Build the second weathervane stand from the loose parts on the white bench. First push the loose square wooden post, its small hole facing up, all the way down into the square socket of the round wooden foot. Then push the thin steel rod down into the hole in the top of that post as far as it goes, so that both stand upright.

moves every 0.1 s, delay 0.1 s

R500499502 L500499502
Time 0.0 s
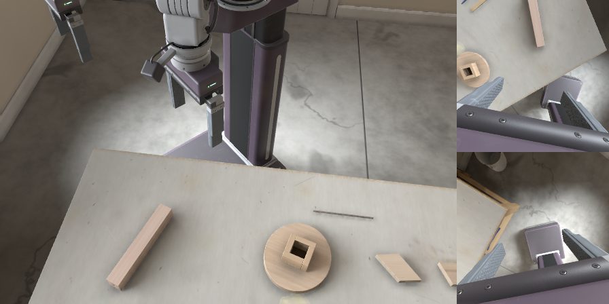C553 R410657445500600500439500580110e430563500 L483651382500600500439500579110e496552437

R500501501 L500501502
R500506501e500507500 L500506501e500507499
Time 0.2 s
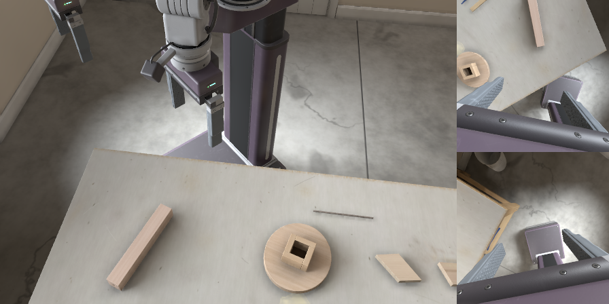C553 R410657445500600500440500580110e430563500 L483651382500600500439500579110e496552437

R501513501e500514500 L500513501e500515500
R501519502e500520500 L500519501e500520500
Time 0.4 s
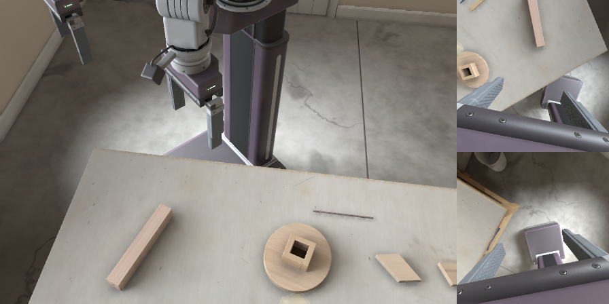C553 R410659445500600500440500580110e430564500 L483653382500600500439500579110e496553436

R500524502e500522499 L501523502e500522499
R500526502e499523499 L501525502e500522498
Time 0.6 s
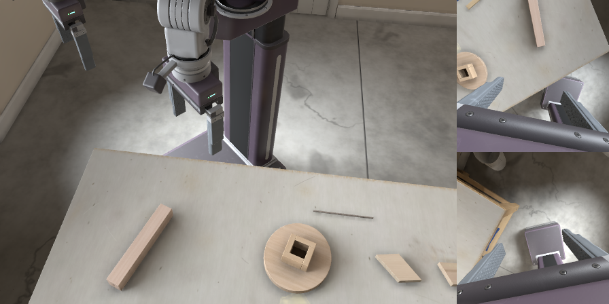C553 R411664445500600500439500580110e430568500 L483658382500600500439500579110e496557436

R500522501e500522499 L500522501e500522499
R500519501e500521500 L500519502e500521500
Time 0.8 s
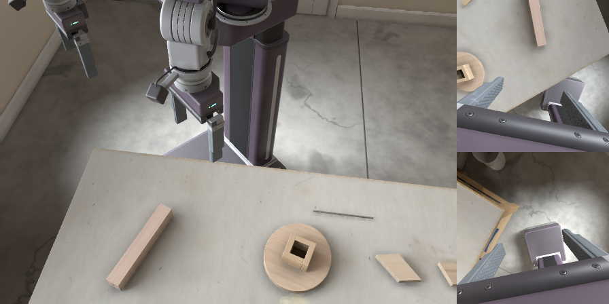C553 R410670445500600500439500580110e430573500 L483664382500600500439500579110e496562436

R500519502e500521500 L500519502e500521500
R500520502e500521500 L500519502e500521500
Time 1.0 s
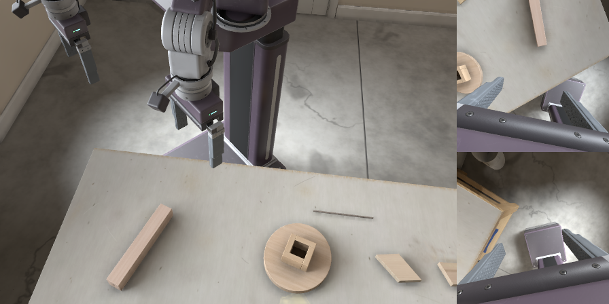C553 R410674445500600500439500580110e430578500 L483668382500600500439500579110e496567436

R501520502e500521500 L500519501e500521500
R501520501e500521500 L500520501e500521500
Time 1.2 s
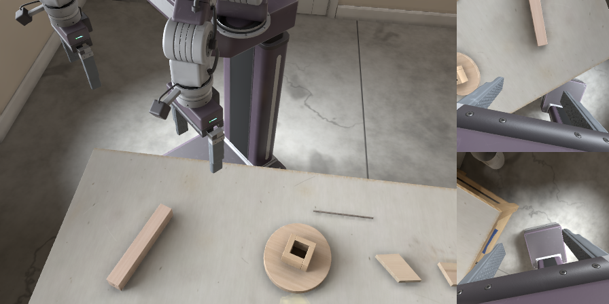C553 R410678445500600500439500580110e430582500 L483673382500600500439500579110e496571436

R500520501e500521500 L501520501e500521500
R500520501e500521500 L501520502e500521500
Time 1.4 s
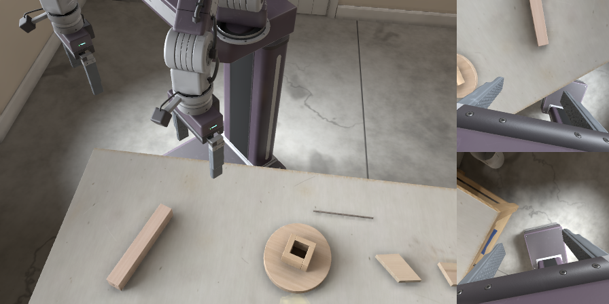C553 R410683445500600500439500580110e430587500 L483677382500600500439500579110e496576436

R500519502e500521500 L500519502e500521500
R500517502e500520501 L500516502e500520501
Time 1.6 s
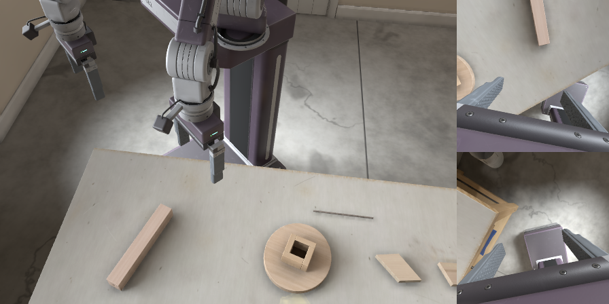C553 R410687445500600500439500580110e430591500 L483682382500600500439500579110e496580436

R500512502e501518502 L500511501e501518503
R500505501 L500505501
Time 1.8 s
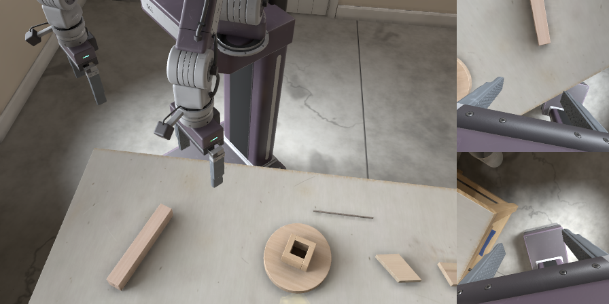C553 R410691445500600500439500580110e430595500 L483685382500600500439500579110e496585436

hold
hold
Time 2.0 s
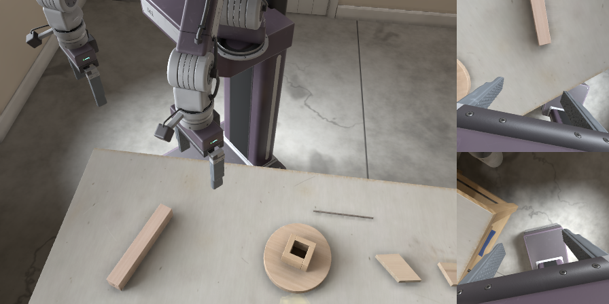C553 R410692445500600500439500580110e430598500 L483686382500600500439500579110e496587437

hold
hold
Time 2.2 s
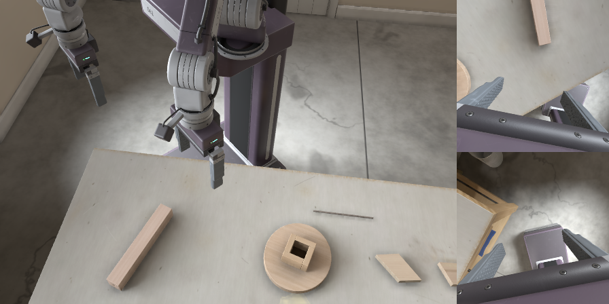C553 R410692445500600500439500580110e430598500 L483686382500600500439500579110e496587436

L491501492498496501460
L481503482497492503460
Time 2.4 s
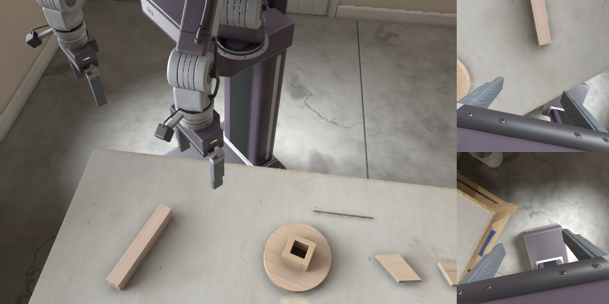C553 R410692445500600500439500580110e430598500 L483686381500600500438500579110e496587436

L472506473496489504460
L467508468495487504475
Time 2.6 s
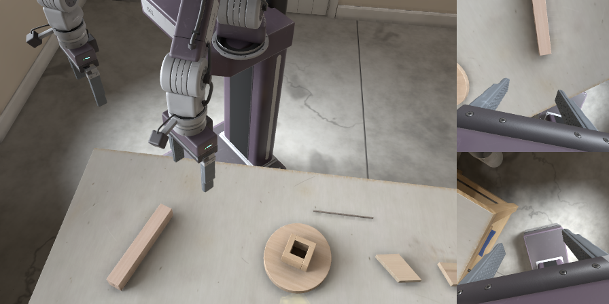C553 R410692445500600500439500580110e430598500 L478687376498600498433500574074e495589434

L466509466494486504500
L466511466494486505500
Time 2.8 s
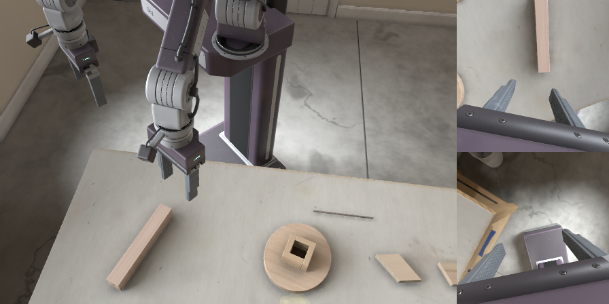C553 R410692445500600500439500580110e430598500 L471689369496600494426501567065e492593430

L467514467494486505500
L470518470494487505500
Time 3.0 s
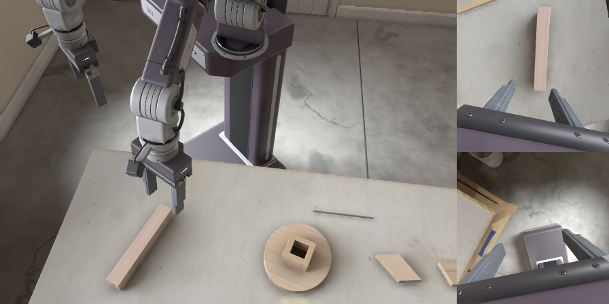C553 R410692445500600500439500580110e430598500 L464692361494599490419501559065e488598425

L477520478494489504500
L486519486495491504500
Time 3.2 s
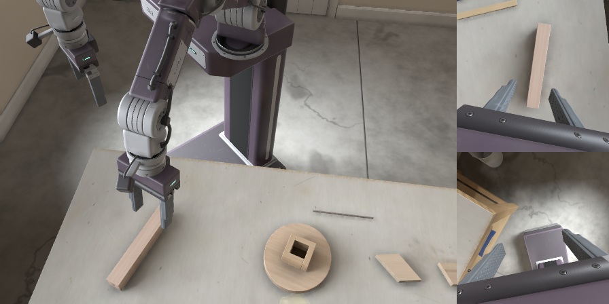C553 R410692445500600500439500580110e430598500 L458696355492599485414501551065e485603421

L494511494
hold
